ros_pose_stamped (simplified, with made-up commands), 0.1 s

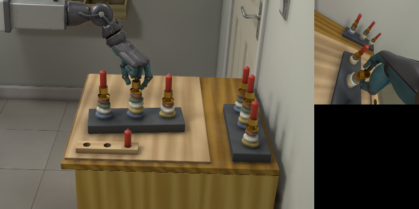R 762 -50 959, -2 0 -100, 87 -50 -1, 35, tips 13 22 121, 24 73 123, 6 72 122, -8 29 67, -17 31 58. Base. Camera 639 -1483 1667, 12 87 -48, 99 -12 3
pose: {position: {x: 0.7621, y: -0.0503, z: 0.9593}, orientation: {x: -0.865, y: -0.501, z: 0.009, w: 0.003}}
gripper: {position: 0.0353}
thumb: {thumb_x: 0.0133, thumb_y: 0.0223, thumb_z: 0.1210}
index: {index_x: 0.0241, index_y: 0.0730, index_z: 0.1226}
middle: {middle_x: 0.0060, middle_y: 0.0723, middle_z: 0.1225}
ring: {ring_x: -0.0079, ring_y: 0.0287, ring_z: 0.0670}
little: {little_x: -0.0170, little_y: 0.0311, little_z: 0.0578}
base: {forward: 0.0000, left: 0.0000, turn_left: 0.000}

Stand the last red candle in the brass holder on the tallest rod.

pose: {position: {x: 0.7625, y: -0.0510, z: 0.9603}, orientation: {x: -0.739, y: -0.673, z: 0.001, w: 0.001}}
gripper: {position: 0.0380}
thumb: {thumb_x: 0.0144, thumb_y: 0.0211, thumb_z: 0.1220}
index: {index_x: 0.0240, index_y: 0.0744, index_z: 0.1225}
middle: {middle_x: 0.0060, middle_y: 0.0741, middle_z: 0.1224}
ring: {ring_x: -0.0084, ring_y: 0.0297, ring_z: 0.0739}
little: {little_x: -0.0178, little_y: 0.0317, little_z: 0.0662}
base: {forward: -0.0001, left: 0.0000, turn_left: 0.000}
